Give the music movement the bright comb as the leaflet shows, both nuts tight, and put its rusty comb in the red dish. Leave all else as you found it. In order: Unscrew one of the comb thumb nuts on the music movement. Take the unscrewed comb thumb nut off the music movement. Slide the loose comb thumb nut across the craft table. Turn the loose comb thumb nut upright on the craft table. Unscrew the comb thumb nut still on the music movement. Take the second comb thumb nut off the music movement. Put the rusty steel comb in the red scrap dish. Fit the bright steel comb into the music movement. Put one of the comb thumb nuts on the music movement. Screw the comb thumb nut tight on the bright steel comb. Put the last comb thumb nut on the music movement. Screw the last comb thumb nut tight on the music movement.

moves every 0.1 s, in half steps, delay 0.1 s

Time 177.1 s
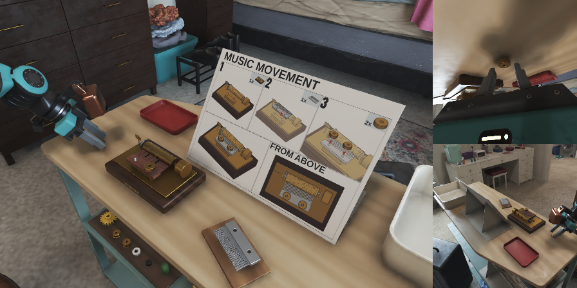C539 R421635413552584514474500597039

R496488501487498550500
R496488501488498551500
R496486501488500553500
R496488499486500550500
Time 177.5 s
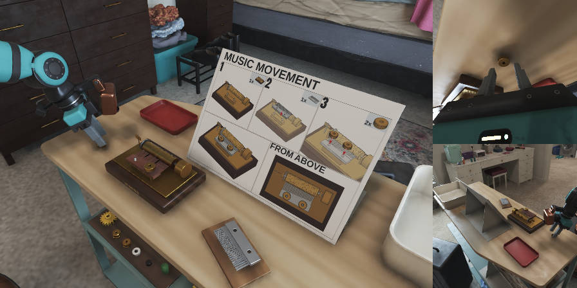C539 R421634413531595508473500596039

R496488499487500548500
R498490499489500541500
R498490499493500533500
hold
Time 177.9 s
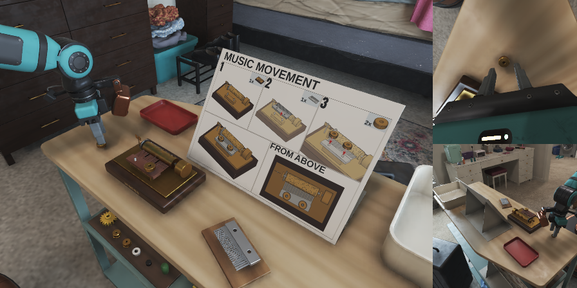C539 R420632413505600501473500596039

hold
R499496498499498504500
hold
hold
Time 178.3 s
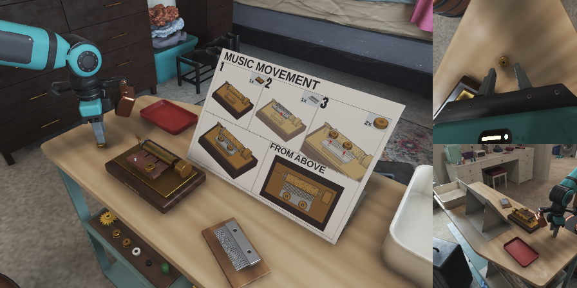C539 R420632413500600501473499596039

hold
R498482499
R501460498500502500500
R504428493500504500500
R515406483500510500500
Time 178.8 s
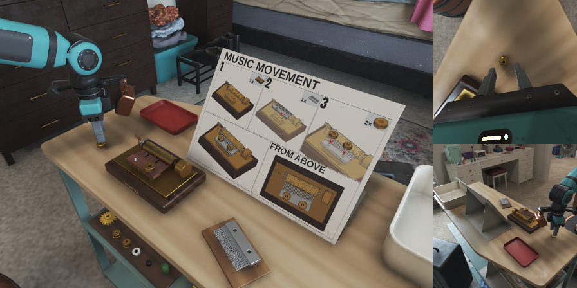C539 R420630413500600501473499596039

R538410459500520500500
R562432436500534500500
R583462417500542500500
R592482409498548500500
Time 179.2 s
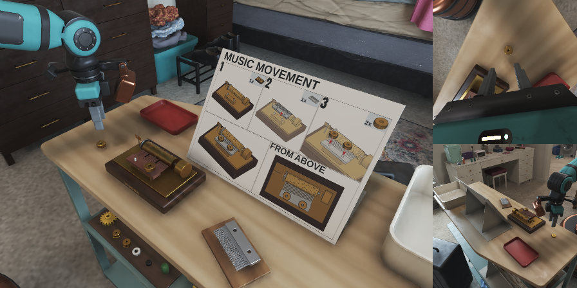C539 R425617408500600501482499598039

R594494405498550500500
R596500403498550500500
R597502403500550500500
R597502404500550498500
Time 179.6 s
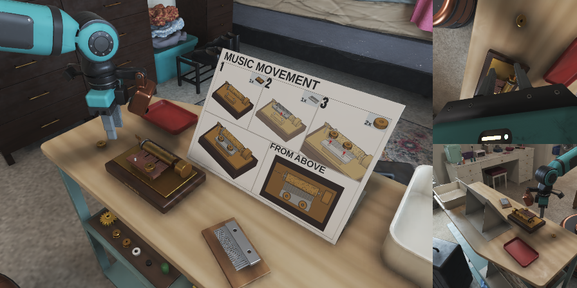C539 R440615394500600501508500600039

R593500405500550498500
R587500411498548498500
R572500427498538499500
R556502443497530499500
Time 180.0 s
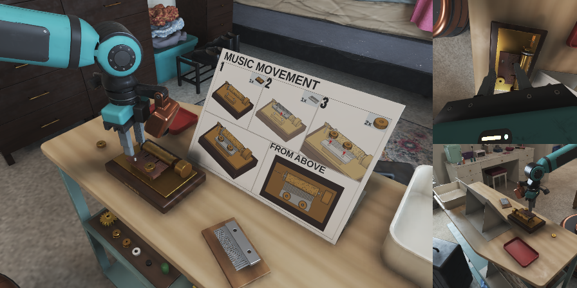C539 R454615380500600501534499594039

R533500466
hold
hold
hold
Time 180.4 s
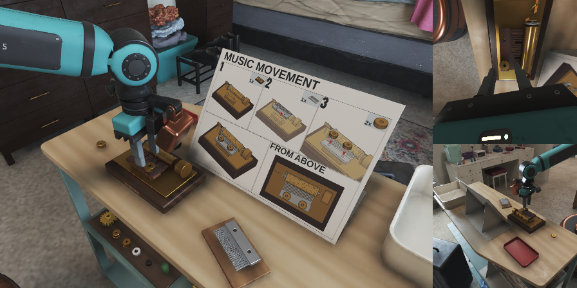C539 R462616373500600500546500589039

hold
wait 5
R496506500
R496516500
R496528502
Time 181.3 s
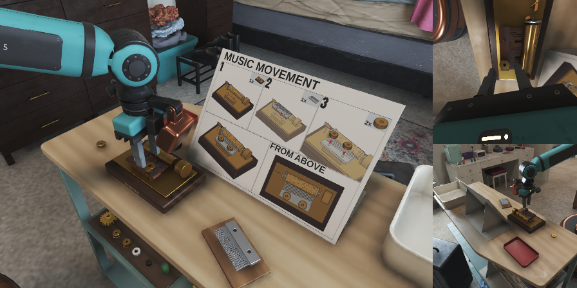C539 R462617372500600500546500589039

R498534501
R498534501
R497528499
R497518499
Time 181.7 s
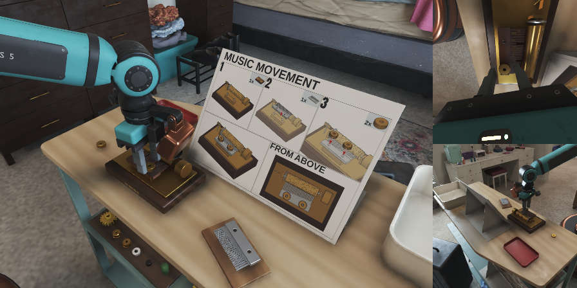C539 R462622373500600500546500589039

hold
hold
hold
R498498501500500500461
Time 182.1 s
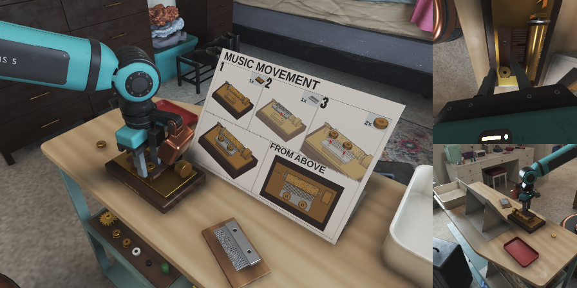C539 R462624373500600500546500589039

hold
hold
hold
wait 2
R498498501500458500500
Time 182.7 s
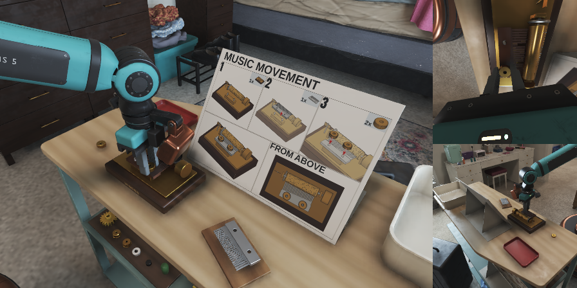C539 R462624373500600500546500589023

R498498501500414500500
R498496501500378500500
R498496501500364500500
R498496500500360500500
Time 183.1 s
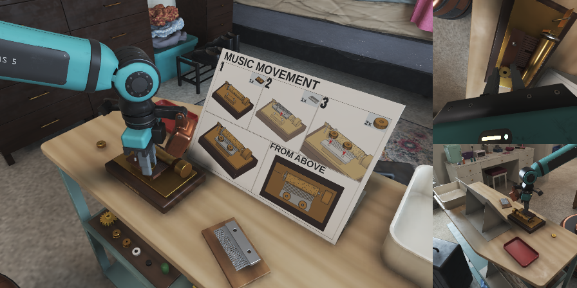C539 R462624372500600500505500600023

R498496500500358500500
R498496501500356500500
R499496502500356500500
R499496502500356500500
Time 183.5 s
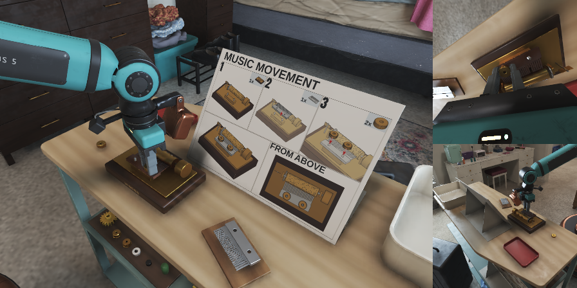C539 R462624372500600500435500576023

R499496501500356500500
R497496502502356499500
R497496503502356499500
R496496503500356500500
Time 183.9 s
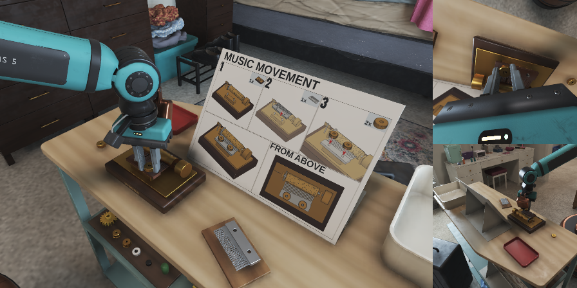C539 R462624372500600500400500499023

R498496502500356500500
R498496502500356500500
R497496503500356500500
R496496502500356500500
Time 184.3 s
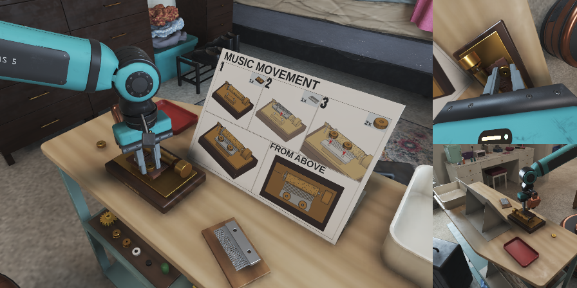C539 R462624372500600500429500429023

R496496501500356500500
R497496502500356500500
R496496502500364500500
R496496501500400500500
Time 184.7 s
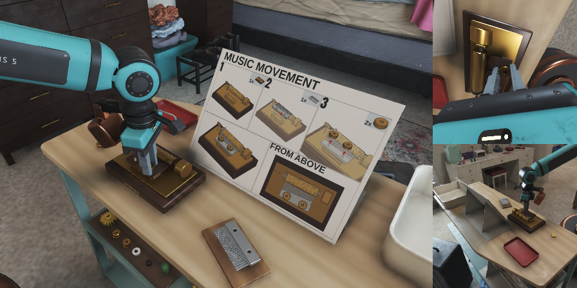C539 R462624372500600500489500401023

R496496502500442500500
hold
hold
hold
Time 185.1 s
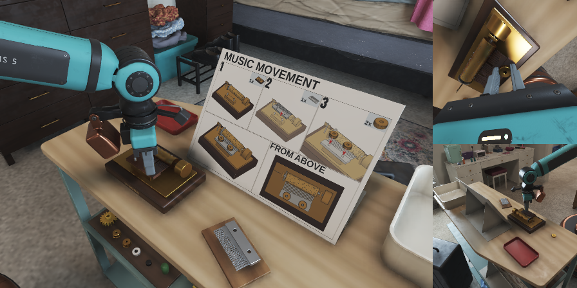C539 R462624372500600500522500403023

hold
R496498501500546500510
R496498501500592500500
R496498499500630500500
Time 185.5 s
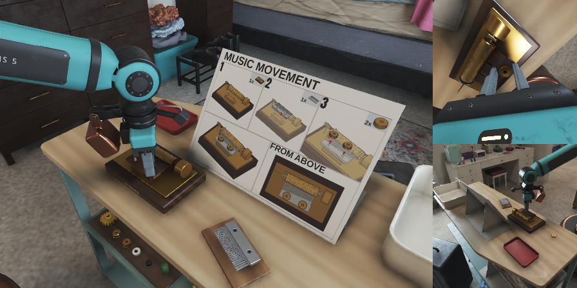C539 R462624373500600500513500401033

R498498500500646500500
R498496500500652500500
R498496501500654500500
R497496499502654499500
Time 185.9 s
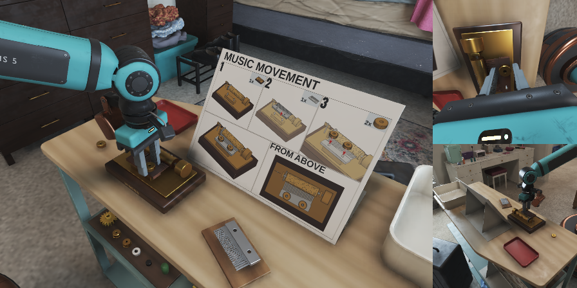C539 R462624373500600500440500420033

R499498499501654499500
R498498499500654500500
R498498499502654501500
R498498500500654500500
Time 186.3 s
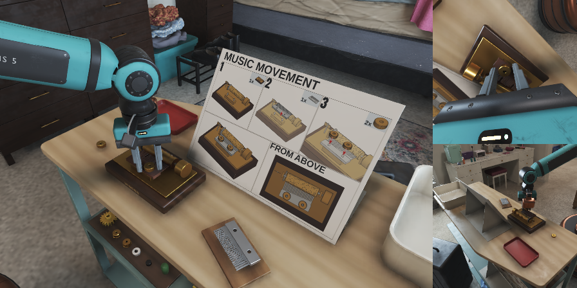C539 R462623373500600500400500491033

R498498500500654500500
R498496498500654500500
R497498499500654500500
R497496500500654500500
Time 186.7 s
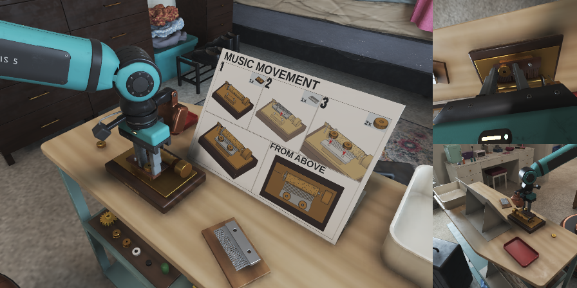C539 R462624373500600500434500575033

R497498500500652500500
R497498501498652499500
R498498499498654499500
R498496500498654500500
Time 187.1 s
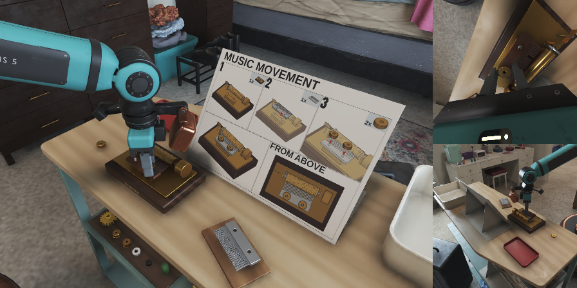C539 R462624373500600500511500599033

R498496500500654500500
R498496501500654500500
R497498499500654500500
R499498499500654500500
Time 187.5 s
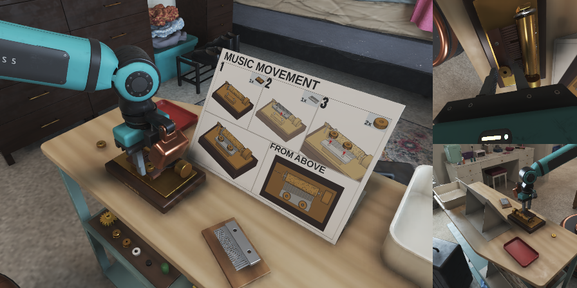C539 R462623373500600500581500558033

R498498499500654500500
R500498500500654500500
R498498500500654500500
R498498500500654502500
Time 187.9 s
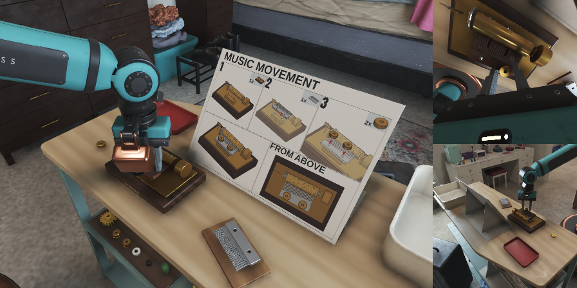C539 R462623373500600500598500478033

R498498500500646502500
R498498501500608500500
R498498501500562500500
hold
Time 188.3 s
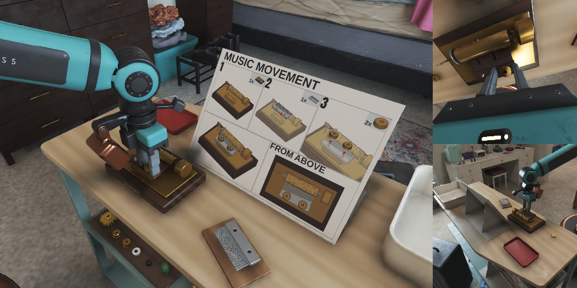C539 R462624373500600500565500424033

hold
R498496499
R498496499500500500467
hold
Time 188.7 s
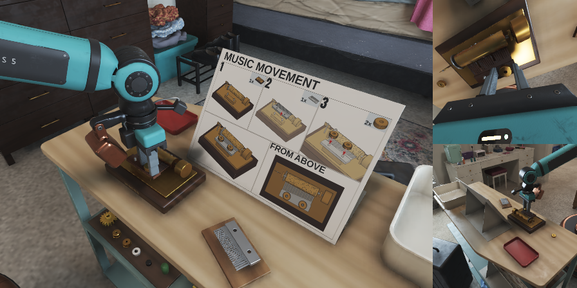C539 R462624373500600500562500422029

hold
hold
R497498500500492500500
R497498500500454500500
R497498500500408500500
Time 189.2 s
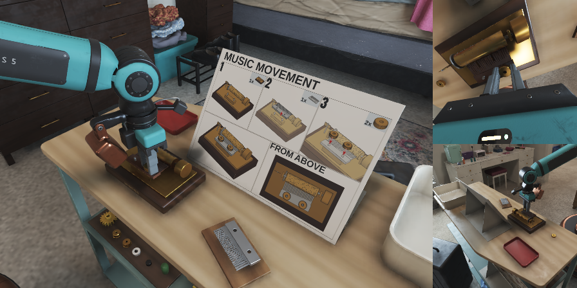C539 R462624373500600500564500423024

R497498500500372500500
R497498500500354500500
R497498499500350500500
R498498501500348500500
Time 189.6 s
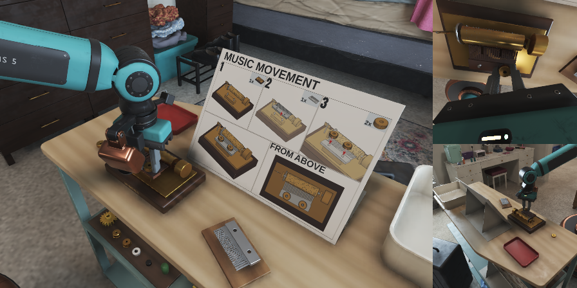C539 R462623373500600500597500478024

R498498500500346498500
R498498500500346498500
R498498499501346498500
R497498501501346498500
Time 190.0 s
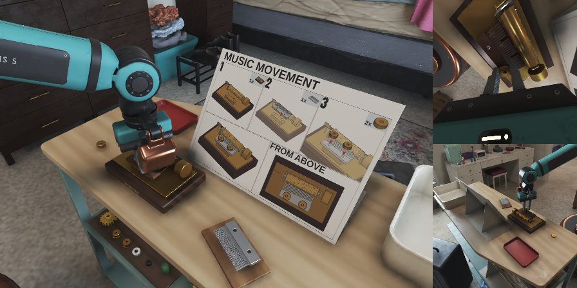C539 R462623373500600500582500557024

R497498500501346498500
R498498501502346499500
R498498501502346499500
R498498500502346500500
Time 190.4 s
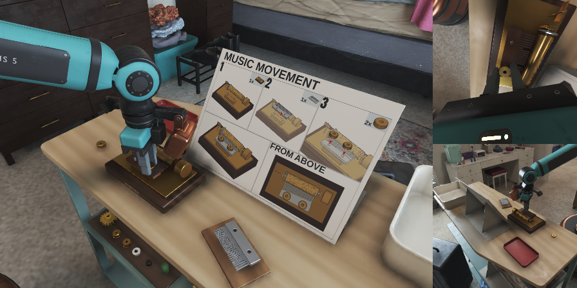C539 R462623373500600500513500599024

R498498500502346500500
R498498502502346500500
R497498501502346501500
R497498501502346501500
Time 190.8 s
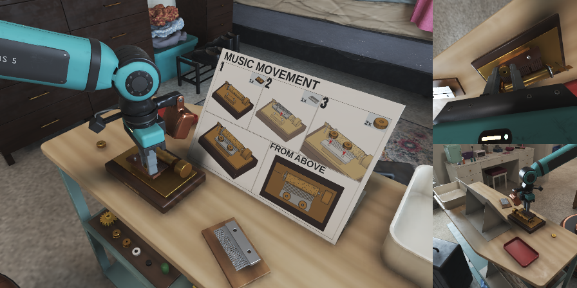C539 R462623372500600500435500576024

R499498501500346500500
R498498501500346500500
R498498501500346500500
R498498500500346500500
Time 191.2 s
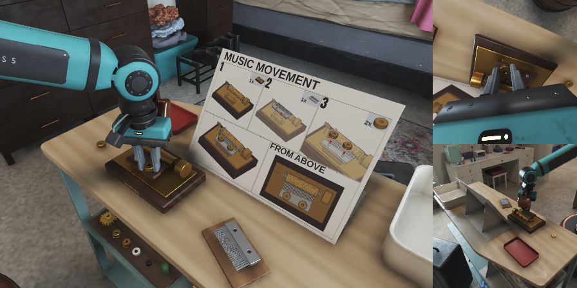C539 R462623372500600500400500503024

R498498500500346500500
R498498501500346500500
R497498501500346500500
R497498500500346500500
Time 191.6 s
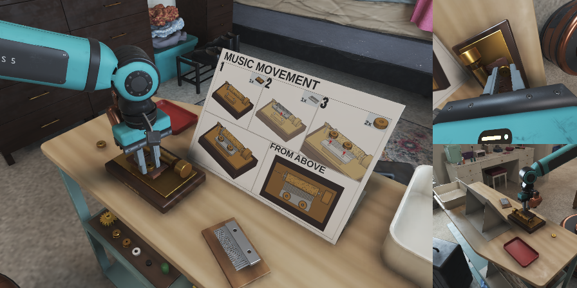C539 R462623372501600500431500428024

R498498501500346500500
R498498501500354500500
R498498500500392500500
hold
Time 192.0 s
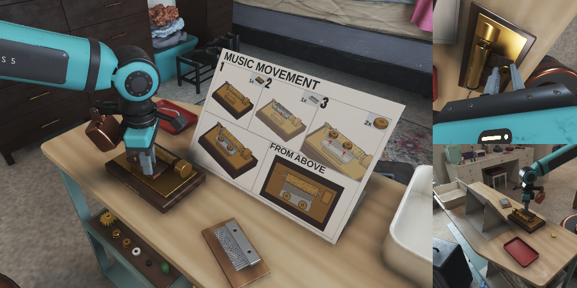C539 R462623373500600500512500401024

hold
hold
hold
hold
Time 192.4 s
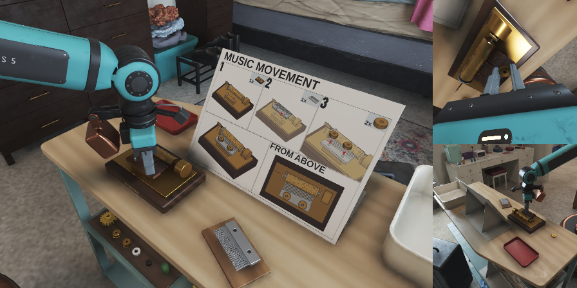C539 R462623373500600500523500403024

R498498501500546500510
R498498501500592500500
R498498500500632500500
R498496500500646500500
